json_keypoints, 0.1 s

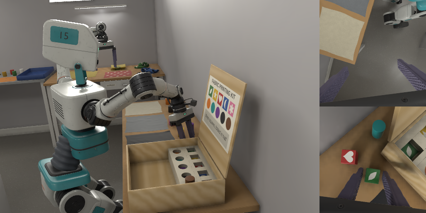R 402 -430 35, 7 -30 -95, -98 -21 0, 50. L 363 380 308, -1 0 -100, -100 0 1, 128. Base. Camera -351 -1337 642, 52 79 -33, 82 -56 -5
{"right": {"points": [393.6, -394.4, 148.8, 436.1, -423.0, 34.7, 367.7, -438.0, 34.5]}, "left": {"points": [363.6, 380.6, 428.1, 288.7, 380.0, 308.6, 436.7, 380.5, 307.6]}, "base": [0.0, 0.0, 0.000]}

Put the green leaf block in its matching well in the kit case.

{"right": {"points": [393.8, -394.4, 148.7, 433.3, -423.6, 34.6, 370.8, -437.3, 34.4]}, "left": {"points": [363.6, 380.6, 428.1, 288.8, 380.0, 308.6, 436.8, 380.5, 307.5]}}
